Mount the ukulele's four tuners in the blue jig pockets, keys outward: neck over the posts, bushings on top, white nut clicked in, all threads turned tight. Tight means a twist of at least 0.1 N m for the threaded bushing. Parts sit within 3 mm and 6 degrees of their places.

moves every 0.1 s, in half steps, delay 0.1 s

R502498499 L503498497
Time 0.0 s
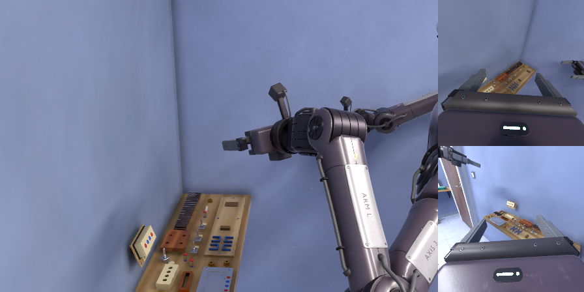C518 R560621610418507443443487581110e687583622 L513587513454529584587495550110e554617402

R502496499 L503496497
R502486499e498490501 L502488499e500488500
R503472497e498476501 L502474499e500476500
R503462497e498466501 L502462496e500464500
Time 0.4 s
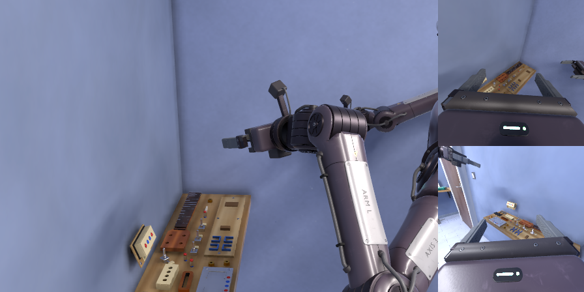C518 R560617610418507443443487581110e687580622 L513584513454529584587495550110e554614402

R503454497e500462500 L503454497e499454498
R502446499e500456500 L503446497e497442497
R502446499e500456500 L503446497e499444496
R503454497e498460501 L500454497e500454500
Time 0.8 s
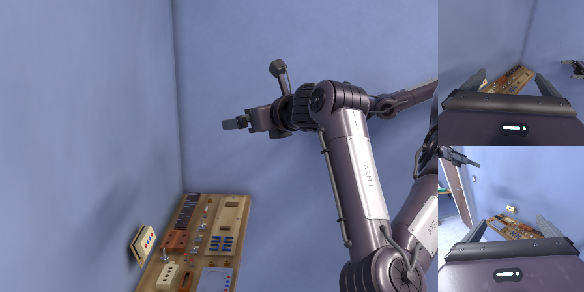C518 R560607610418507443443487581110e688570622 L513573513454529584587495550110e554603402

R503454497e498460501 L500456497e500456500
R500456497e497460503 L502456499e500456500
R500456497e497460503 L503456497e500456500
R502458499e498462501 L503458497e500460500
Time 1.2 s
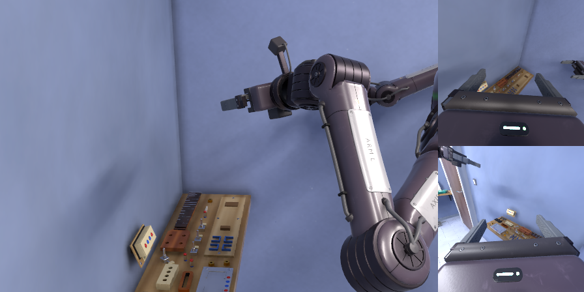C518 R560597610418507443443487581110e688561622 L513563513454529584587495550110e554593402

R503458497e498464501 L503458497e500460500
R503456497e498462501 L503456497e500458500
R503456497e498460501 L502456496e500458500
R502458499e498462501 L500458497e500458500
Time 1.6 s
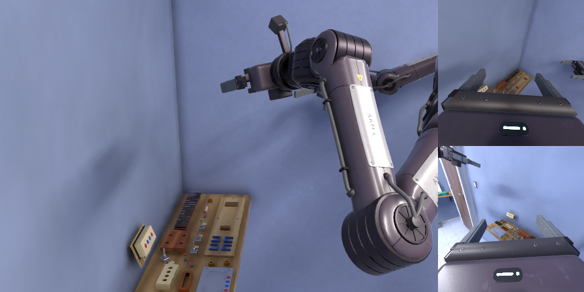C518 R561588610418507443443487581110e688551622 L513554513454529584587495550110e554584402

R502458499e497462503 L502458499e500458500
R502460499e497462503 L502460499e501462502
R503468497e495466504 L503468497e503472503
R503480497e497480503 L503480497e503484500
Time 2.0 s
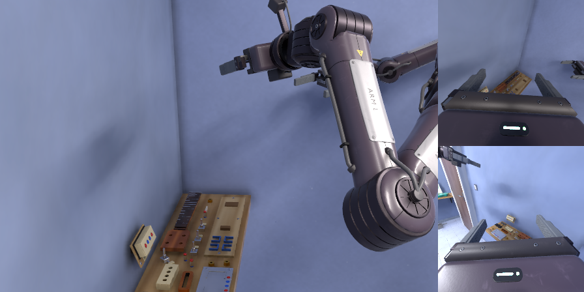C518 R560580610418507443443487581110e687543622 L513546513454529584587495550110e554576402

L503492497e500492500
R502496499
hold
hold
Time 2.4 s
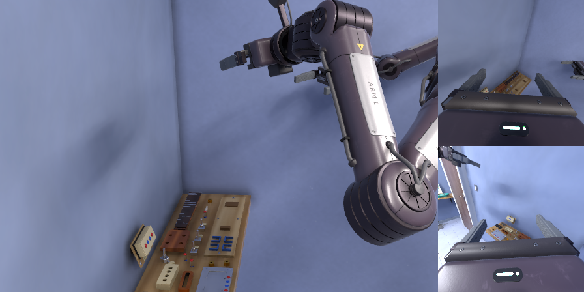C518 R560579610418507443443487581110e687542622 L513545513454529584587495550110e554575402

hold
B501501501
B507505510
B517512525
B528520540
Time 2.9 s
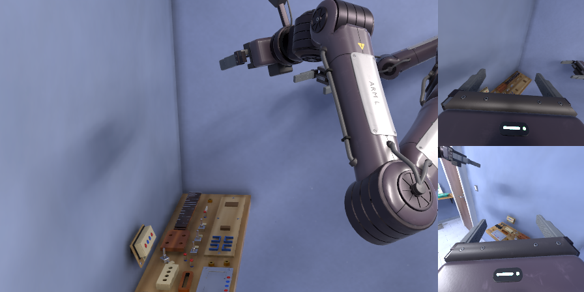C518 R557578608419507442441487580110e679542623 L512544510452529583586495551110e553575399

B537526552
B543531560
B544532562
B542531559
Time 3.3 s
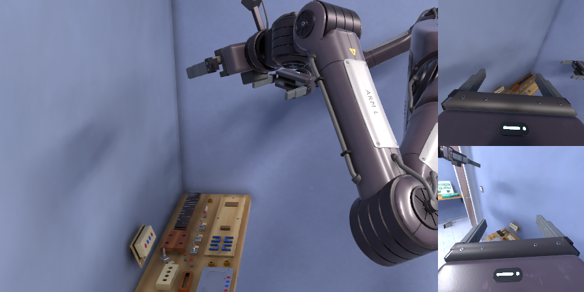C518 R519579589430507429429488569110e635542624 L489545485439530574576495565110e551576381

B536527552
B528521541
B518513527
B507505511
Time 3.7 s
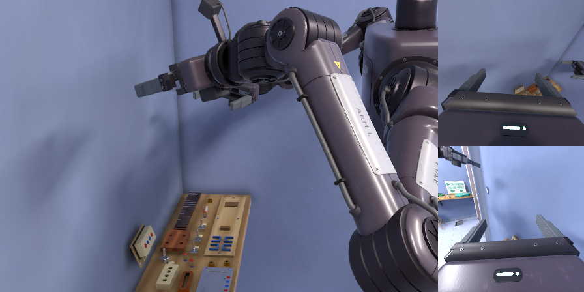C518 R489579566441507420420487558110e604541619 L475545459429529564566495575110e551575368

hold
hold
hold
hold
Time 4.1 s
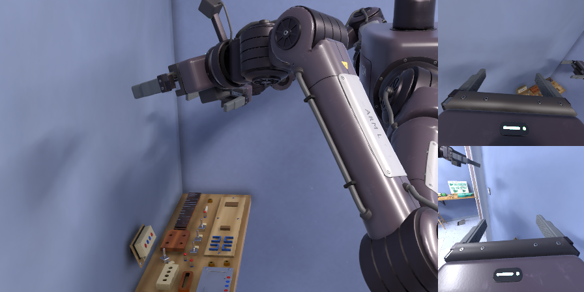C518 R489578566441507419419487558110e604541619 L477544459429529564565495576110e551575368

hold
hold
hold
hold
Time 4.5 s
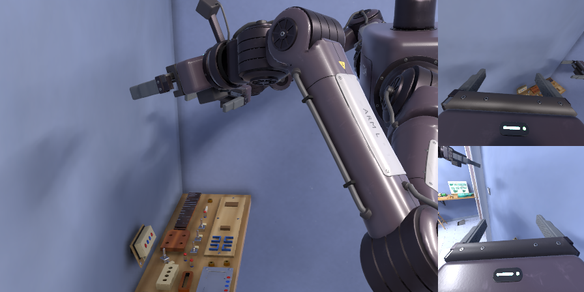C518 R487579565442507419419487557110e603542619 L474545458429529564565495576110e551575367

hold
R500512500500504497497
R492530496502510493488
R484556493503518487500
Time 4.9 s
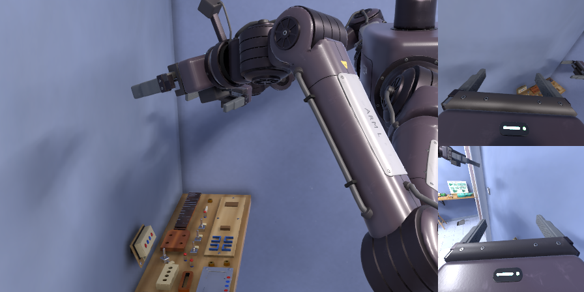C518 R487581565440508421420489559110e603542619 L475545458429529564565495576110e551575367

R477582493505528483477
R474604493505534478500
R471614493505538475488
R471618493507540474500
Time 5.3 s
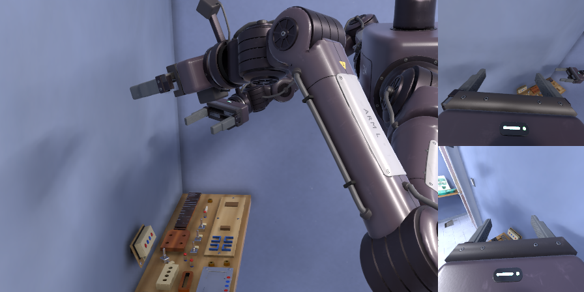C518 R481600564426520436434497575080e599550620 L475545458429529564565495576110e551575367

R472622494507540474488
R472622494507540474500
R472622494507542474489
R473620496507542474500
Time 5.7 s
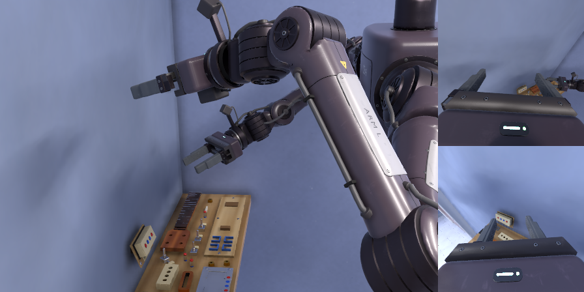C518 R475627563416538461459504591057e593568619 L475545458429529564565495576110e551575367

R473620496507540474489
R475620495507540474500
R476616496507540474491
R479606496507538477500
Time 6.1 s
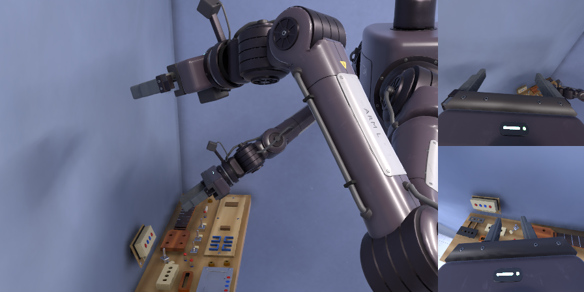C518 R469654562418556489489504599035e584590610 L475545458429529564565495576110e551575367

R483590495506532479500
R490564498506522485500
R496538501504514492500
R500516503500508497500
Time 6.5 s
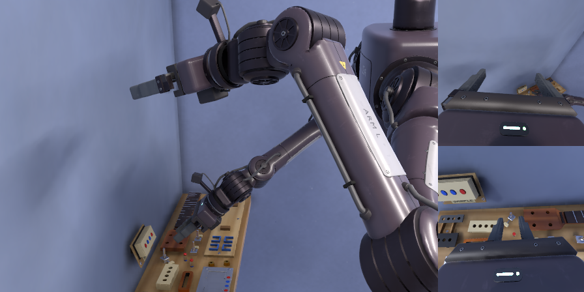C518 R465672561426567508510500599033e577601600 L475545458429529564565495576110e551575367

R501504502499502498497
R503498500
hold
hold
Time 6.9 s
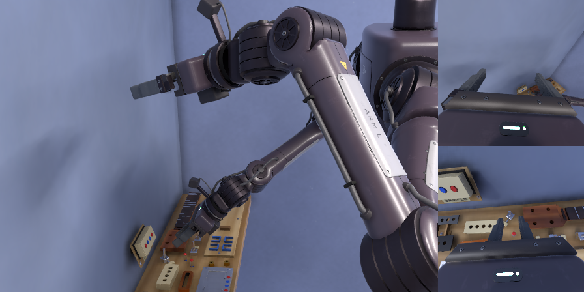C518 R465673561427568509512500599032e577601600 L475545458429529564565495576110e551575367

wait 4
R503498500
hold
hold
R494504502
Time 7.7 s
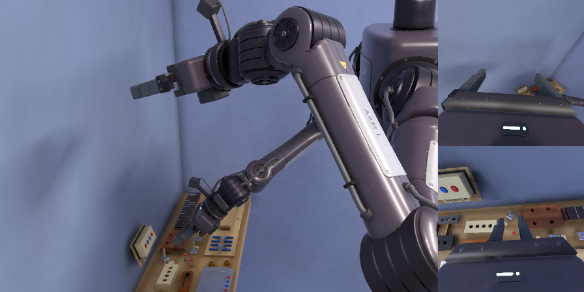C518 R465673561427568509512500599030e577601600 L475545458429529564565495576110e551575367

R483512501
R472520500
R467524501501502502500
R471520503
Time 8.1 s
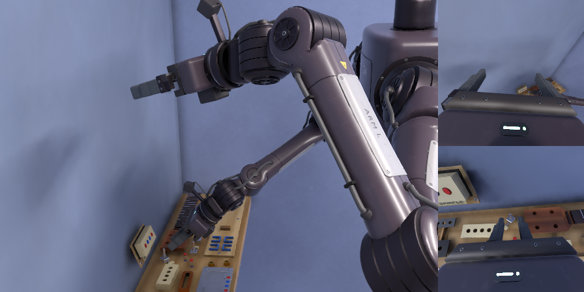C518 R459677561427567509513500599030e572604596 L475545458429529564565495576110e551575367

R480514501500500500500
R486510501
R490508503
hold
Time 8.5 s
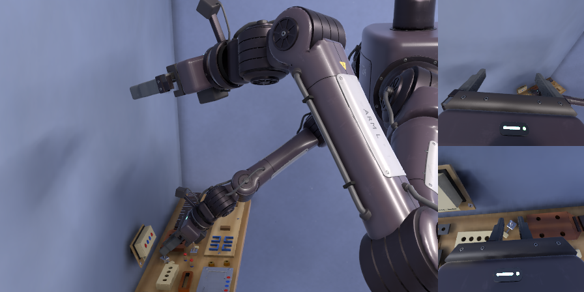C518 R455680561427568509513500599030e569605593 L475545458429529564565495576110e551575367

R500500500
R501500502500500500470
hold
hold
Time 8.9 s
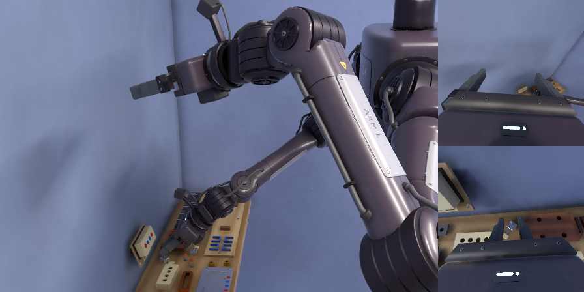C518 R455681561427568509513500599026e569605593 L475545458429529564565495576110e551575367

hold
hold
hold
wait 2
R503486500
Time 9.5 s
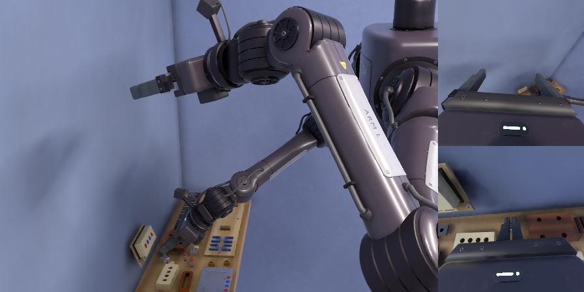C518 R455681561427568509513500599004e569605593 L475545458429529564565495576110e551575367

R503470500
R507454502500498500500
R515448503502494499500
R538454508506486498500
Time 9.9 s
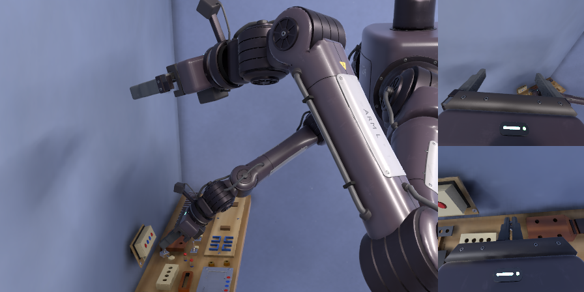C518 R455673561427568509511500599004e571602597 L475545458429529564565495576110e551575367

R561468512509474495500
R586484518512462496500
R606494522515454493500
R617500524515450490500
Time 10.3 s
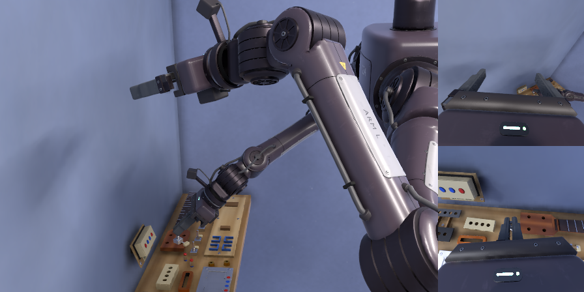C518 R470668564429570498489491599004e582590610 L475545458429529564565495576110e551575368

R611500523515450490500
R602506521515454493500
R585510516512462496500
R557518510507476497500
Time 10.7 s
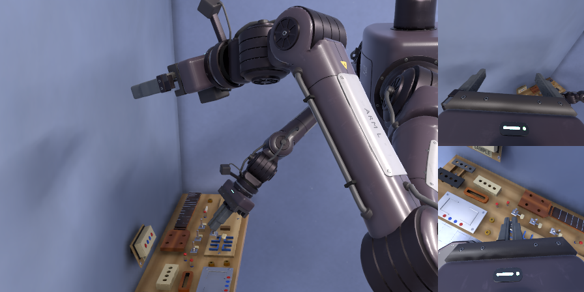C518 R493668569436575483455482587004e592573618 L475545458429529564565495576110e551575367

R529526504503488497500
R513530503502494499500
R506526501
R503514500
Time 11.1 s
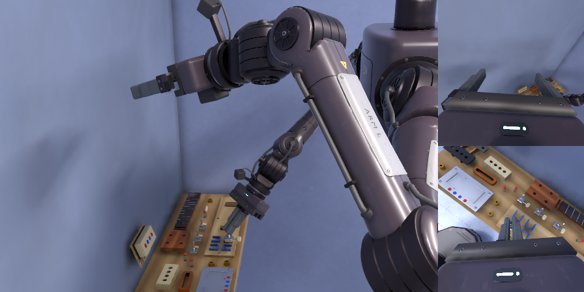C518 R499674570440577479447481582004e593575617 L475545458429529564565495576110e551575367

hold
hold
hold
hold
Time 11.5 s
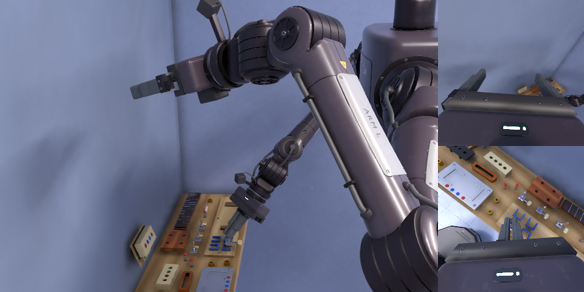C518 R499675570439577479447481582004e593575617 L475545458429529564565495576110e551575367

hold
R500498500
R499498498
hold
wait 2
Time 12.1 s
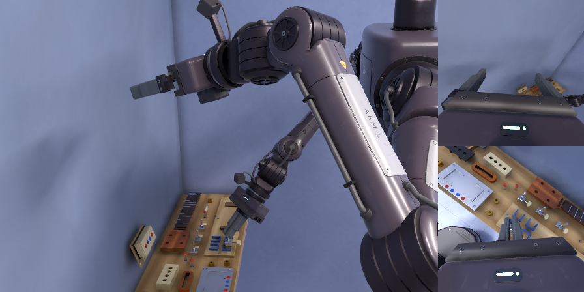C518 R499675570439577479447481582004e592575617 L475545458429529564565495576110e551575367

R503506500
R503514500
R503512495497500500500
R501506492493500501500
R500502497486500501500
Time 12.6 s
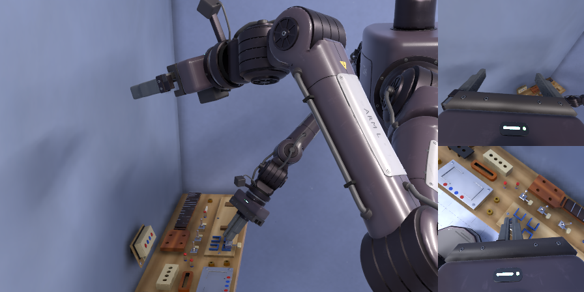C518 R499678570440576477447482583005e592577616 L475545458429529564565495576110e551575367

R501500502478500502500
R503500503477500503500
R501500504478500502500
R498500504484502503500
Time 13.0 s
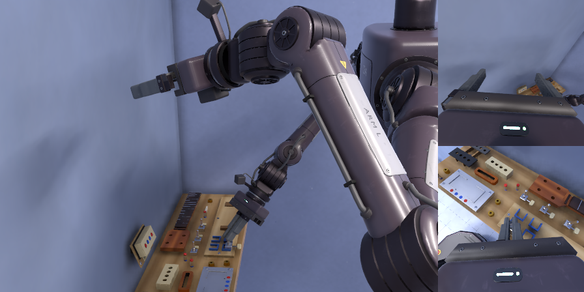C518 R499678571438571466447494584004e593577616 L475545458429529564565495576110e551575368

R495498504490502503500
R494498505494500502500
R493500503
R498502501
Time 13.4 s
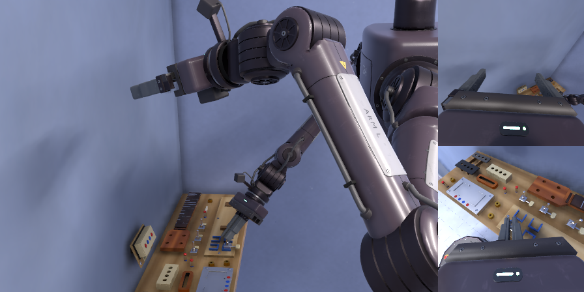C518 R498678572438568461447500585004e593578616 L475545458429529564565495576110e551575367

R500502500
hold
hold
R500500500500500500500
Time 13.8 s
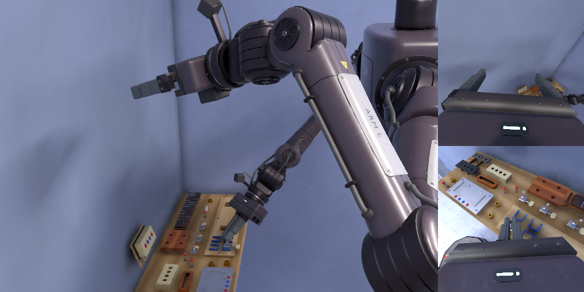C518 R498678572437567461447500585004e593578616 L475545458429529564565495576110e551575367

hold
hold
hold
R500500500501500502518
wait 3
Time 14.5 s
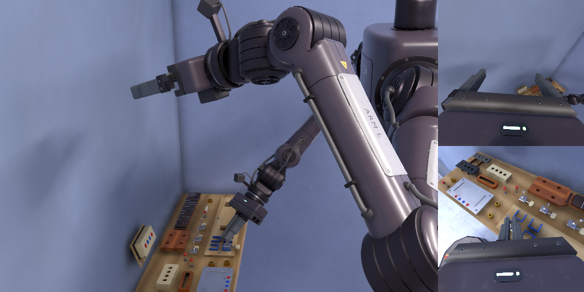C518 R497678572437567461447500585013e592578616 L475545458429529564565495576110e551575367

hold
hold
R504494499
R503484500502500499500
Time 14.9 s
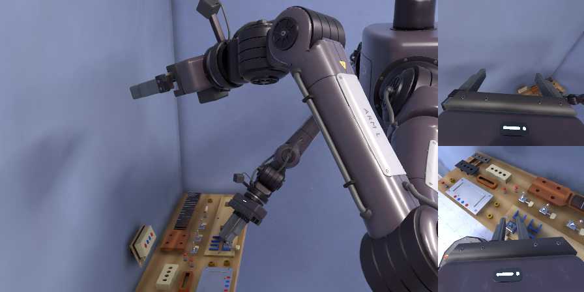C518 R497678572437567461447500585022e593578616 L475545458429529564565495576110e551575367

R498472501
R494462502500496500500
R481460505498486501504
R453472512497470503500
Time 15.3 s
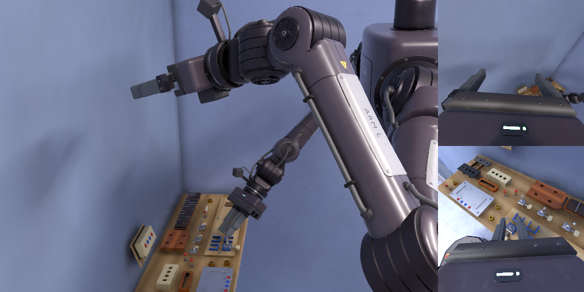C518 R496672572439568459445500583022e593574617 L475545458429529564565495576110e551575367

R435488519495460504507
R435502519495458504500
R452510513497466503500
R475514505498482501500
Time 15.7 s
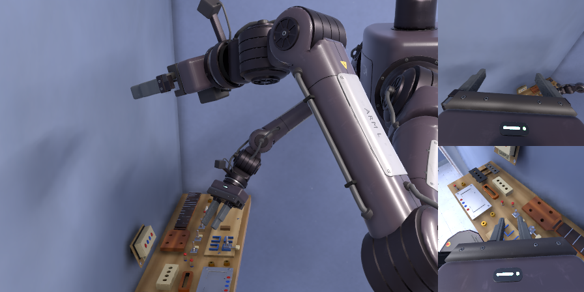C518 R483671576451565442424500565029e579582613 L475545458429529564565495576110e551575367

R494514499
R503508497
R503502500501500502500
R503500500
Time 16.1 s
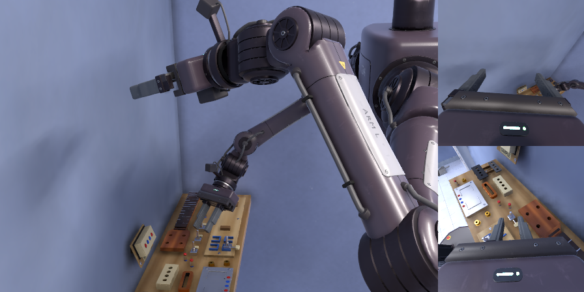C518 R481673576453564439421500561029e577583612 L475545458429529564565495576110e551575368

hold
R497502497
R494506489
R491512482
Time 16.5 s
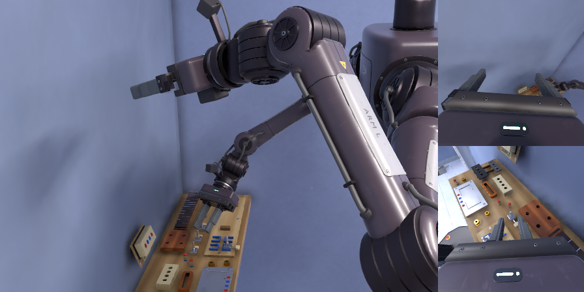C518 R480674576453564439420500561029e576584611 L475545458429529564565495576110e551575367

R483520475497500500500
R480522472
R484518477500500500500
R489512483
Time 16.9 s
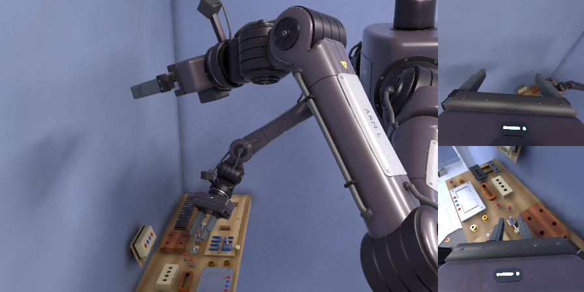C518 R476678571454563438420501560029e571588608 L475545458429529564565495576110e551575367

R493508485
R497506490
R499502496
hold
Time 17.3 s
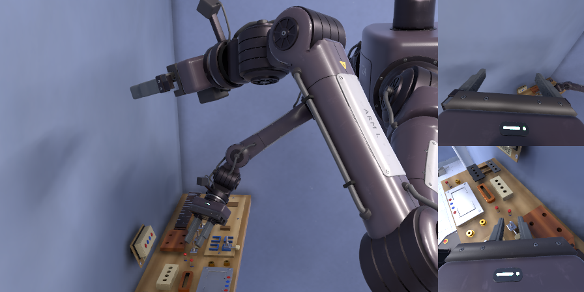C518 R475680568454564438420500561029e569590606 L475545458429529564565495576110e551575367

hold
R503500500500500500471
hold
hold
hold
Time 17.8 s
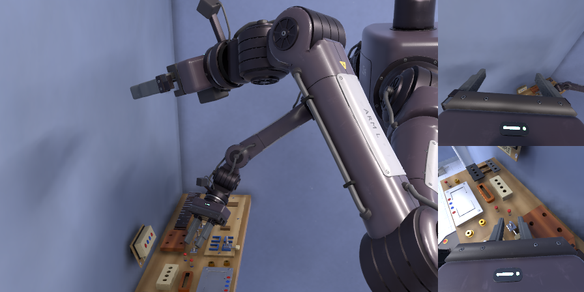C518 R475681568454564438420500561026e569590606 L475545458429529564565495576110e551575367

hold
R502498499
hold
hold
hold
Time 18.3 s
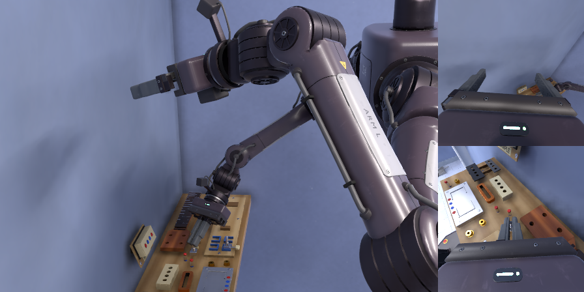C518 R474681568454564438420500561005e569590606 L475545458429529564565495576110e551575367

hold
hold
hold
R504498499
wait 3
R503486500
R504474502500504500500
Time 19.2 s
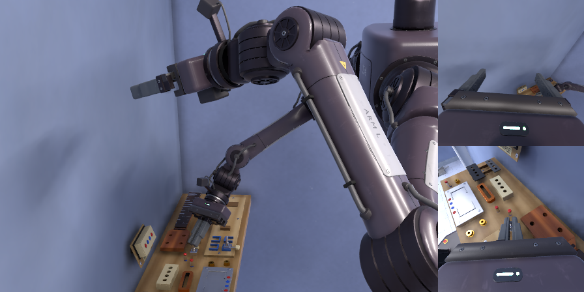C518 R475680568454564438420501561005e570589607 L475545458429529564565495576110e551575367

R511472507499518498500
R519478510495534497500
R528484516492548496500
R533488522491560495500
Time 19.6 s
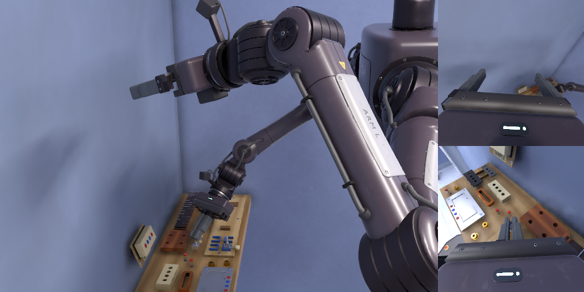C518 R477675570444564446433504574005e581587611 L475545458429529564565495576110e551575368

R536492525491564495500
R536494525491564495500
R536494525489564493500
R537494527491564492500
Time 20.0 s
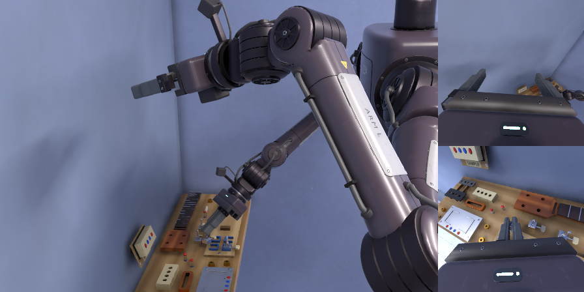C518 R485674576428564473475512596005e594583614 L475545458429529564565495576110e551575367

R537494527492564493500
R541496526492564493500
R543496527492564493500
R541496526492562493500
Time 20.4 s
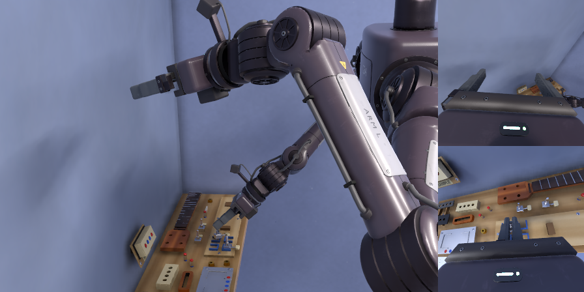C518 R493673582426567505523519595005e598583614 L475545458429529564565495576110e551575367

R536498519493554495500
R530502514495540497500
R518510509497522497500
R508518504499508498500
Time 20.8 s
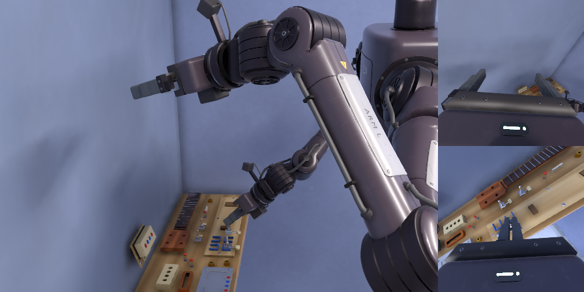C518 R500673586434570527556522580005e600586612 L475545458429529564565495576110e551575367

R501512502500502500500
hold
hold
hold
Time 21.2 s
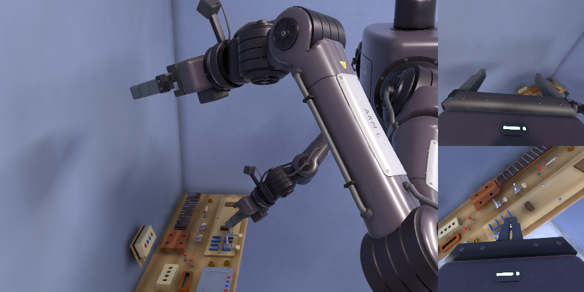C518 R500675586435571528558522579005e600588611 L475545458429529564565495576110e551575367

R502506499
R503512500
R503512503504500499500
R504508505508500501500
R501504502514500499500
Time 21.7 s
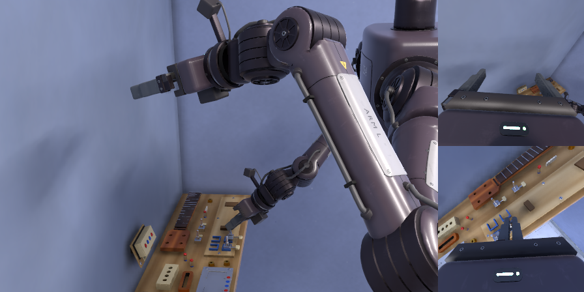C518 R500678586435570529558520579005e600590610 L475545458429529564565495576110e551575367

R500500500522500498500
R499500498524500498500
R499500496522500498500
R497500497516500497500
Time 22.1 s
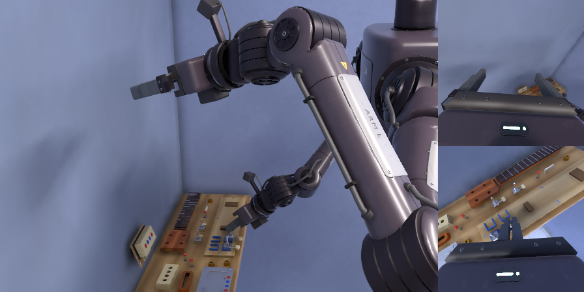C518 R500678585436566540558507581005e596596606 L475545458429529564565495576110e551575367

R495500497512500498500
R493500498
R493500498
R496500498
